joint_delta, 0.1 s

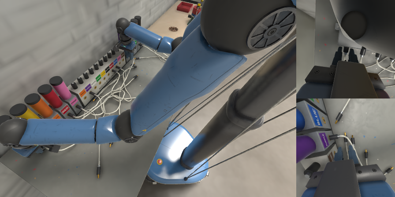R joints -9 21 84 -11 -106 96, 552 -183 936, 0 -19 -98, -100 0 0, 21. L joints 34 22 77 9 -85 -32, 545 491 911, 28 1 -96, 3 -100 0, 24. Torso joints 775. Base. Camera 100 460 1507, 25 -55 -80, -88 -47 5

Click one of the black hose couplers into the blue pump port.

R478487500475525524500 L501486554506459484500 B500500500
